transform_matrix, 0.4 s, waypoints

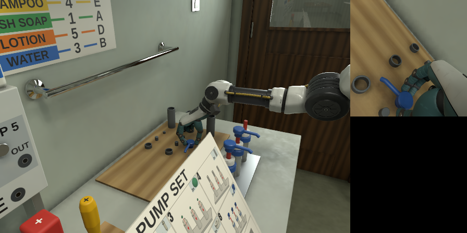R 571 -446 35, 0 1 -100, 100 9 0, 27, tips 15 23 125, 24 65 126, 7 65 126, -10 40 66, -22 39 59. Base. Camera 423 332 515, 23 -87 -43, -97 -24 -3
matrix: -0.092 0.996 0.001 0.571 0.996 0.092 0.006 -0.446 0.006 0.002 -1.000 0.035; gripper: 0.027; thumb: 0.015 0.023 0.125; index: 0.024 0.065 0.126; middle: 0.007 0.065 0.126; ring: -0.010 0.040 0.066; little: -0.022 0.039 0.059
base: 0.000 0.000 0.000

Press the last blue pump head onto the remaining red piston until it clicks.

matrix: -0.091 0.996 0.000 0.571 0.996 0.091 -0.003 -0.446 -0.003 0.000 -1.000 0.034; gripper: 0.009; thumb: 0.017 0.047 0.118; index: 0.023 0.054 0.122; middle: 0.006 0.055 0.121; ring: -0.010 0.040 0.061; little: -0.020 0.040 0.056
base: 0.000 0.000 -0.001
